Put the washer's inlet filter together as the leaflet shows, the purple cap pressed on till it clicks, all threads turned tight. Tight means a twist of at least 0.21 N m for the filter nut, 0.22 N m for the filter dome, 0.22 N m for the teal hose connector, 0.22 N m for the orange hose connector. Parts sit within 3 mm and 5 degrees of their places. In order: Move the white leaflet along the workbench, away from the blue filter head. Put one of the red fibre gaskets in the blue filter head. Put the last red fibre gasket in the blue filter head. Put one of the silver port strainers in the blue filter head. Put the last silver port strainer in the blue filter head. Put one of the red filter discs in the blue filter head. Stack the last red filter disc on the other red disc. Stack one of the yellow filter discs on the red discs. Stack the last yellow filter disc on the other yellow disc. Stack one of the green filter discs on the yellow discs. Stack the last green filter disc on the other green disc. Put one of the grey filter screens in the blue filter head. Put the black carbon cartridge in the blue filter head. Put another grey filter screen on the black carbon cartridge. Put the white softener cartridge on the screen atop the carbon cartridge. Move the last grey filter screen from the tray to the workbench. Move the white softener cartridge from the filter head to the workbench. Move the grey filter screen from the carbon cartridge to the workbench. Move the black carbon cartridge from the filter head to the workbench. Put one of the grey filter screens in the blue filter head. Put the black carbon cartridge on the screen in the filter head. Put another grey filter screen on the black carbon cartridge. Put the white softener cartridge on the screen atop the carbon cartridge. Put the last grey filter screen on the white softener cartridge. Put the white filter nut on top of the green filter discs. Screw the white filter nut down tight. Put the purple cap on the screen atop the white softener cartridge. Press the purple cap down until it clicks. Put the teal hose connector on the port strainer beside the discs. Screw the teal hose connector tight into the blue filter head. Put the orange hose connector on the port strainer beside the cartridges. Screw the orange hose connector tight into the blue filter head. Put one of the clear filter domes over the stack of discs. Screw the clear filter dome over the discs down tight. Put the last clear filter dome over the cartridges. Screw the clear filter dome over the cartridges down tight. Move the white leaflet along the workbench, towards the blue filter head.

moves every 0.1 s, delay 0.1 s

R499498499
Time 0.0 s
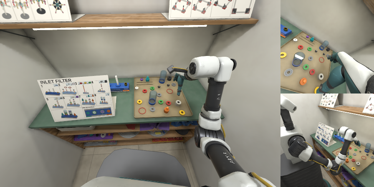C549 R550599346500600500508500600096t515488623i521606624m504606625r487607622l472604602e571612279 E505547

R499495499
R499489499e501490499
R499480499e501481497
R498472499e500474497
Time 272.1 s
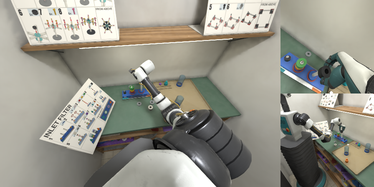C550 R500635394500600500482500598033t514519624i524567625m506567625r490543556l478542551e542620307 E462550

R515519456
R514529458
R512537464
R509544471
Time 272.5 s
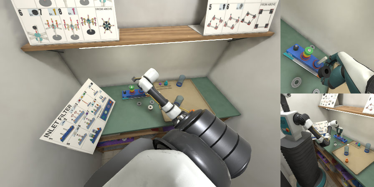C550 R506643377500600501482499598033t514519624i524567625m506567625r490543556l478542551e560624292 E462550

R506549478
R504550485
R501545492
R500534496
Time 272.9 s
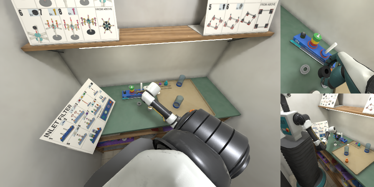C550 R509660369500600500482500598033t514519624i524567625m506567625r490543556l478542551e561627282 E462550

R499518498
hold
hold
hold
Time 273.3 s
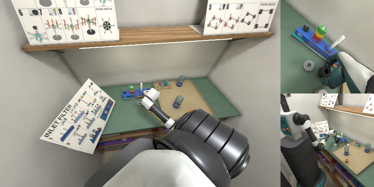C550 R509669368500600500482500598033t514519624i524567625m506567625r490543556l478542551e559629278 E462550

R499504499
R499510499
R499512500
R499509500
R499507500
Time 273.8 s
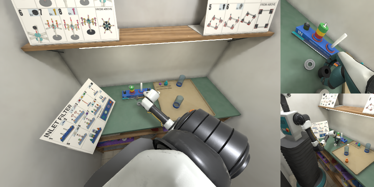C550 R509673368500600500482500598033t514519624i524567625m506567625r490543556l478542551e557630277 E462550

R499505499t502512498
hold
R500500500
hold
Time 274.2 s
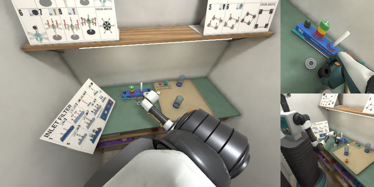C550 R509675368500600500482500598033t514519624i524567625m506567625r490543556l478542551e557630276 E462550

hold
hold
hold
hold
R498499500
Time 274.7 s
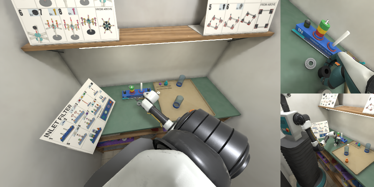C550 R509676368500600500482500598033t515519624i524567625m506567625r490543556l478542551e557630276 E462550

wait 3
Rt501509499i499494499m500496499
Rt500503500i500498500m500499500
Rt500499500i500501500m500501500
Rt500497500i500503500m500503500
Rt500495500i500505500m500505500
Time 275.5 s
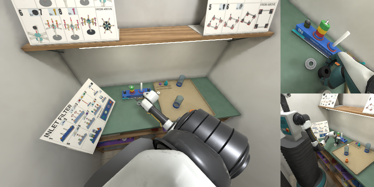C550 R509676369500600500482500598036t514517624i525568626m506568625r490543556l478542551e556631277 E462550

Rt501492500i500512500m500512500r500498504l501498504
Rt501497500i499510500m500510500l500499503
Rt500501500m500506500r500498507l501498506
Rt500503500r500499504l500500503
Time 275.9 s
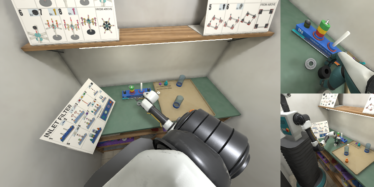C550 R509676369500600500482500598053t515511624i524579626m506579625r490541559l478540554e556631277 E462550

Rr500500504l500500503
R499496500r500500502l500500502
R500486500r500500502l501499503
R503475500r500500502l500500501
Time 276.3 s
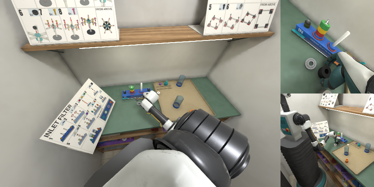C550 R509675369500600500482500598051t515514624i524580626m506579625r490541564l478540558e557630277 E462550

R516474501l500500501
R529480503r500499501
R535488504
R531494503
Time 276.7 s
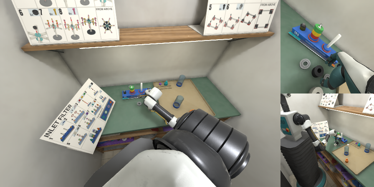C550 R515667369500600500482500598051t515514624i524580626m506579625r490541566l478539559e567625281 E462550

R519498501
hold
hold
hold
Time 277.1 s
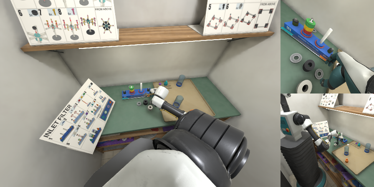C550 R523666370500600500482500598051t515514624i524580626m506579625r490540566l478539559e579616284 E462550

hold
R500499500
hold
R500505500t500501500i500499500
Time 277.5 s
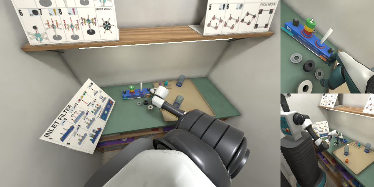C550 R523666370500600500482500598051t515514624i524580626m506579625r490540566l478539559e579616284 E462550

R499515499
R499523499
R499524499
R499520500
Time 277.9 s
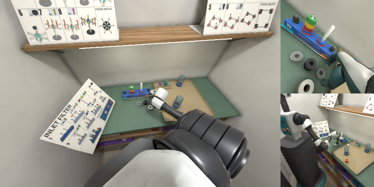C550 R523671370500600500482500598050t515515624i524579626m506579625r490540566l478539559e576619281 E462550

R499516499
R500511499
R499505500
hold
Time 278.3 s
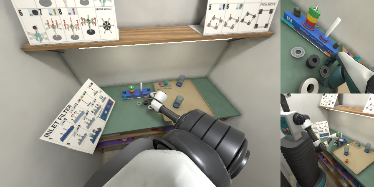C550 R523679370500600500482500598049t515515624i524579626m506579625r490540566l478539559e572622279 E462550

hold
Rt500505500i500495500m500495500
hold
Ri500494500m500495500
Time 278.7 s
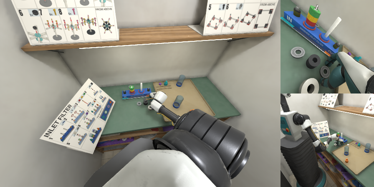C550 R523679371500600500482500598046t515516625i523577626m506577625r490540566l478539559e572623279 E462550

Rt500505500i500494500m500495500
Rm500495500
Rt500505500
Rt500502500m501500500
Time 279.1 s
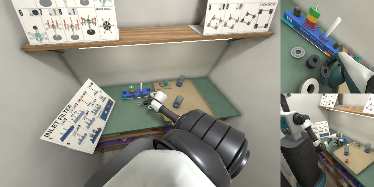C550 R523679371500600500482500598037t515519625i524571626m506571625r490540566l478539559e572623279 E462550

R500500499500500500500t500505499i500497499m500498499r500501499l501500499
Rr500500497l501500498
R500495500t500506499i500496499m500497499l501500497
R499488500r500500497
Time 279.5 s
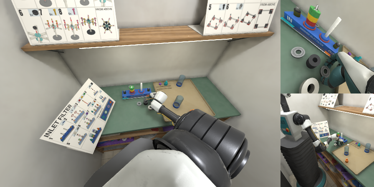C550 R523678370500600500482500598035t515520624i524569625m506570625r491540564l479539557e572622279 E462550

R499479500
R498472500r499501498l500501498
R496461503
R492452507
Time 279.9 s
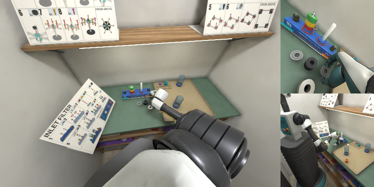C550 R523671370500600500482500598034t515520624i524569625m507570625r490540561l479540555e576619281 E462550

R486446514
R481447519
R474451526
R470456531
